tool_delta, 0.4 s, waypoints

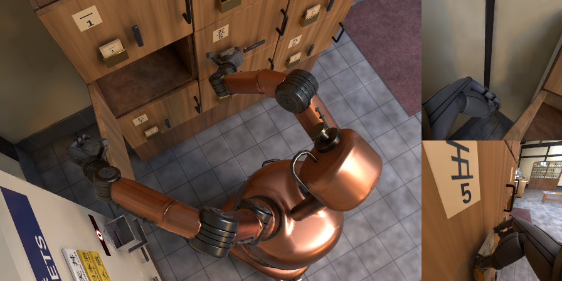R 46 1326 755, -34 68 65, 88 -1 48, 37, tips 13 6 105, 13 73 106, 5 37 53, -9 36 47. L -378 1097 349, -1 61 79, 100 0 1, 0, tips 12 -35 104, 16 -44 106, 5 -37 58, -8 -35 51. Camera 1471, -1 95 30, 100 1 0

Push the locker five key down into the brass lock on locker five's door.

R483508476498503501513t500488500i500510500m500499502r500499502 L500500500t500496499i500503499m500500500r500500500
